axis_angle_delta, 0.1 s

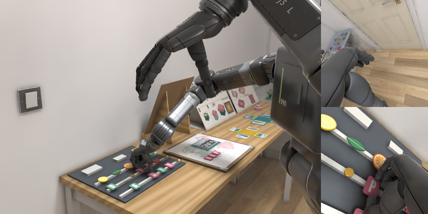R 500 -346 16, 0 1 -100, 76 -65 0, 22, tips 16 19 107, 17 69 108, 6 44 74, -10 40 66, -22 39 59. L 419 284 494, 0 0 -100, -100 0 0, 96, tips 15 12 123, 21 -106 124, 4 -106 125, -13 -107 122, -28 -104 102. Base. Camera 473 798 609, -4 -96 -27, -100 4 0

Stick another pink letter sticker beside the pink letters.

right position: -0.1 0.1 -0.1; rotation: 0.45 0.81 0.38 0.1; gripper: 1.7; thumb: 0.0 0.4 -0.1; index: 0.0 -0.3 -0.2; middle: 0.0 0.0 -0.2; ring: 0.0 0.0 -0.3; little: 0.1 0.0 -0.2
left position: 0.0 0.0 0.0
base: 0.0 0.0 0.0
